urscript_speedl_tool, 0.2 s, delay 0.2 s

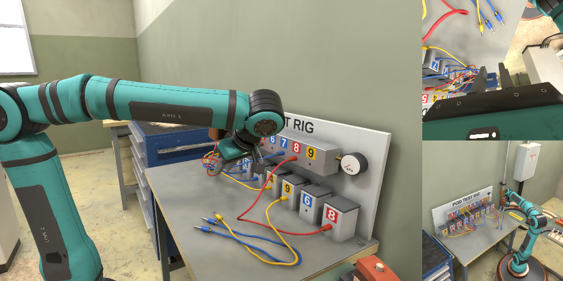R 28 264 621, -38 78 50, -80 0 -60, 27. Camera 479, -1 28 96, 100 2 0

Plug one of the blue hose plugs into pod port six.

speedl(in_tool([0.088, 0.042, 0.124, -0.40, 0.02, -0.49]), a=5)
rq_move(193)
